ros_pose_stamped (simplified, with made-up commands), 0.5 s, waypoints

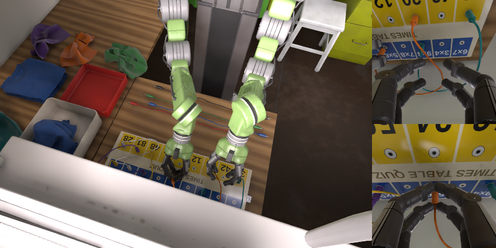R 660 -3 81, 54 0 -84, 0 100 0, 0, tips 18 -5 147, 18 7 147, -18 11 147, -18 -7 147. L 645 152 165, 47 -5 -88, 11 99 0, 26, tips 18 21 147, 18 -21 147, -18 -21 146, -18 21 147. Base. Camera 911 99 942, -46 -13 -88, -30 95 2
right_pose: {position: {x: 0.6602, y: -0.0033, z: 0.0809}, orientation: {x: 0.001, y: 0.960, z: 0.000, w: 0.280}}
right_gripper: {position: 0.0000}
right_thumb: {thumb_x: 0.0183, thumb_y: -0.0046, thumb_z: 0.1469}
right_index: {index_x: 0.0184, index_y: 0.0073, index_z: 0.1470}
right_middle: {middle_x: -0.0184, middle_y: 0.0106, middle_z: 0.1472}
right_ring: {ring_x: -0.0184, ring_y: -0.0074, ring_z: 0.1470}
left_pose: {position: {x: 0.6447, y: 0.1521, z: 0.1651}, orientation: {x: 0.051, y: 0.969, z: -0.014, w: 0.242}}
left_gripper: {position: 0.0257}
left_thumb: {thumb_x: 0.0183, thumb_y: 0.0210, thumb_z: 0.1468}
left_index: {index_x: 0.0184, index_y: -0.0207, index_z: 0.1469}
left_middle: {middle_x: -0.0184, middle_y: -0.0208, middle_z: 0.1463}
left_ring: {ring_x: -0.0184, ring_y: 0.0209, ring_z: 0.1466}
base: {forward: 0.0000, left: 0.0000, turn_left: 0.000}

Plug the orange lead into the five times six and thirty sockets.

right_pose: {position: {x: 0.6599, y: -0.0029, z: 0.0753}, orientation: {x: 0.001, y: 0.960, z: 0.000, w: 0.280}}
right_thumb: {thumb_x: 0.0183, thumb_y: 0.0004, thumb_z: 0.1445}
right_index: {index_x: 0.0184, index_y: 0.0001, index_z: 0.1439}
right_middle: {middle_x: -0.0184, middle_y: 0.0031, middle_z: 0.1443}
right_ring: {ring_x: -0.0184, ring_y: -0.0008, ring_z: 0.1443}
left_pose: {position: {x: 0.6449, y: 0.1522, z: 0.1649}, orientation: {x: 0.051, y: 0.969, z: -0.014, w: 0.241}}
left_thumb: {thumb_x: 0.0183, thumb_y: 0.0211, thumb_z: 0.1468}
left_index: {index_x: 0.0184, index_y: -0.0208, index_z: 0.1468}
left_middle: {middle_x: -0.0184, middle_y: -0.0217, middle_z: 0.1464}
left_ring: {ring_x: -0.0184, ring_y: 0.0210, ring_z: 0.1465}
base: {forward: -0.0002, left: 0.0000, turn_left: 0.000}
